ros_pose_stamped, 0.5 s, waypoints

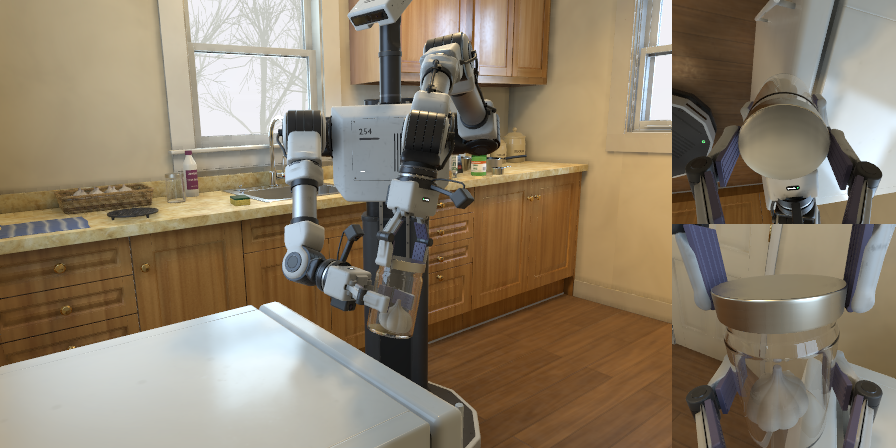R 735 66 938, 50 86 -12, 85 -46 25, 77. L 719 70 1002, 19 -17 -97, 76 -59 26, 77. Camera 1520 119 1234, -96 -19 -20, -19 98 -3
right_pose: {position: {x: 0.7352, y: 0.0656, z: 0.9376}, orientation: {x: -0.597, y: -0.454, z: -0.610, w: 0.256}}
right_gripper: {position: 0.0765}
left_pose: {position: {x: 0.7185, y: 0.0698, z: 1.0019}, orientation: {x: 0.891, y: 0.436, z: 0.050, w: 0.119}}
left_gripper: {position: 0.0768}

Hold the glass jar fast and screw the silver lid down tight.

right_pose: {position: {x: 0.7344, y: 0.0660, z: 0.9389}, orientation: {x: -0.588, y: -0.468, z: -0.604, w: 0.265}}
right_gripper: {position: 0.0668}
left_pose: {position: {x: 0.7187, y: 0.0701, z: 1.0024}, orientation: {x: 0.927, y: 0.351, z: 0.063, w: 0.114}}
left_gripper: {position: 0.0677}
